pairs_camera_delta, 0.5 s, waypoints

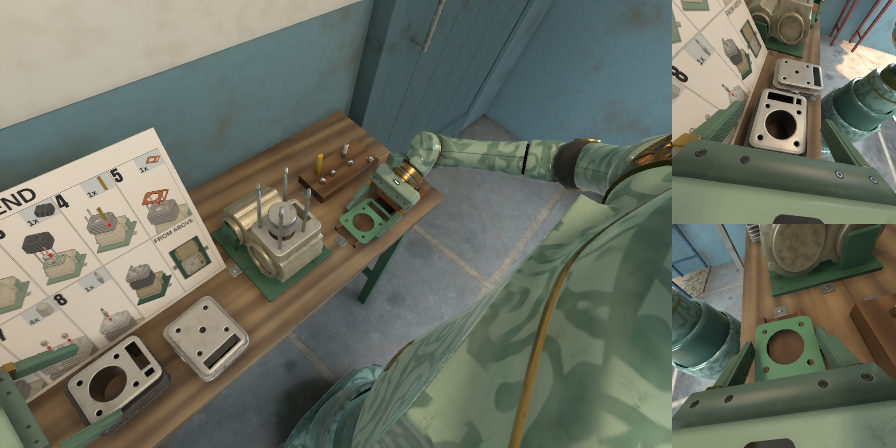R 68 -11 844, -68 73 9, -68 -67 31, 85. L -347 225 517, 49 -14 86, 71 65 -29, 110. Base. Camera 1457, 15 -54 -83

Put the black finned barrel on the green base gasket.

R: position x=+1 y=-7 z=-10 grip=-10 | L: position x=+0 y=+0 z=+0 | base forward=+0 left=+0 turn_left=+0.0
